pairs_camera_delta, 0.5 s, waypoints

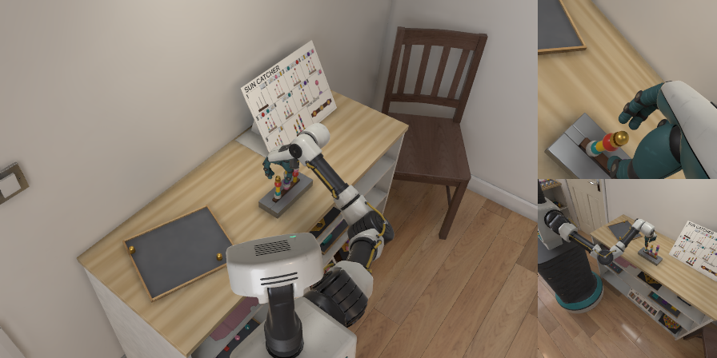R 32 -8 1577, 0 69 72, -90 -31 30, 40, tips 15 19 125, 24 74 126, 6 75 125, -10 40 66, -22 39 59. Base. Camera 2063, 0 -70 -72

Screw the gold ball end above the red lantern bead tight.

position x=+0 y=+0 z=+0 grip=-18 thumb thumb_x=+0 thumb_y=+11 thumb_z=-1 index index_x=+0 index_y=-10 index_z=-1 middle middle_x=+0 middle_y=-10 middle_z=+0 ring ring_x=+0 ring_y=+0 ring_z=-1 little little_x=+1 little_y=+0 little_z=-1 | base forward=+0 left=+1 turn_left=+0.0
